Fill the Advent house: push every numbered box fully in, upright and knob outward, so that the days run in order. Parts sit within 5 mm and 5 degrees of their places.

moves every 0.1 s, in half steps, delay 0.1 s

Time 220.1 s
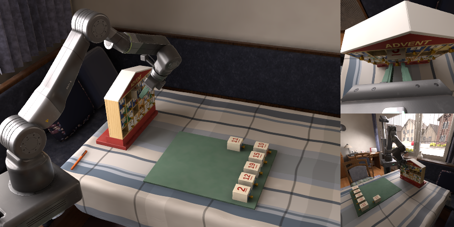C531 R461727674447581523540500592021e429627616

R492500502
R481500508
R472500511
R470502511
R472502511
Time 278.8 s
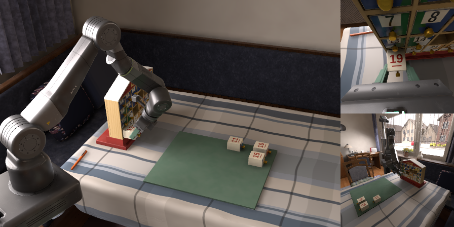C531 R451760650447581523539499592045e437634615

R496500500
R497500499
hold
R496500500
R487500505
R476500510
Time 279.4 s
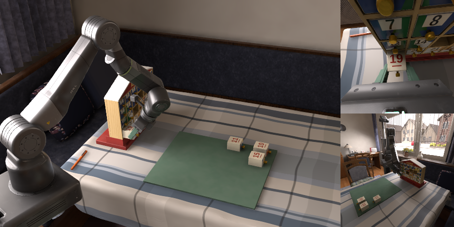C531 R450760650447581523539500592045e436633615

R472500511
R475500509500500500510
R483502507500500500508
hold
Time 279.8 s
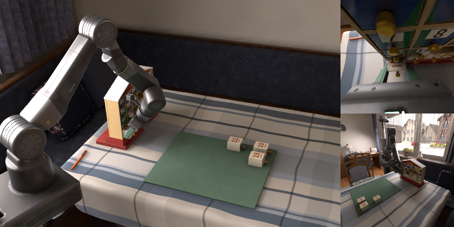C531 R445760652447582523539500592045e434632617

hold
hold
hold
R503500496
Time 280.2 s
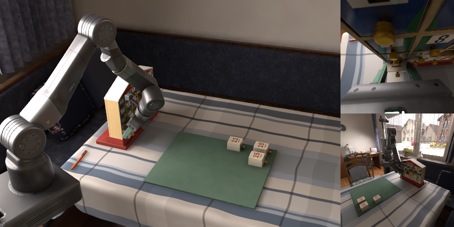C531 R444760653447582523539500592053e433632617

R514500493
R527502488
R529504487
R523502488
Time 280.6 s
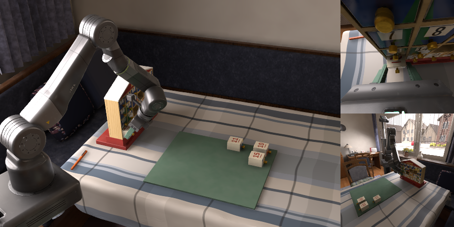C531 R447760651447582523539500592053e435633616

R511502492
hold
hold
R498500501500502500496
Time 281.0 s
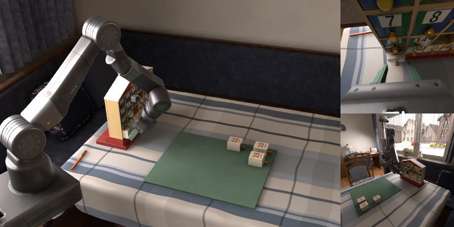C531 R451760650447582523539500592053e437634615

hold
hold
hold
hold
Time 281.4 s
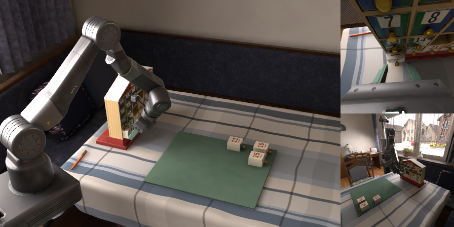C531 R451760650447581523540500592053e437634615

R499502498500500500496
hold
R499502498500500500496
hold
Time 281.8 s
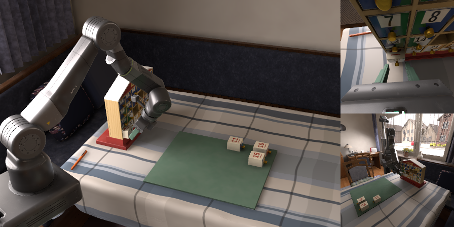C531 R451760650447581523540500592041e437634615

R497500499500500500496
hold
R497500499500498500496
hold
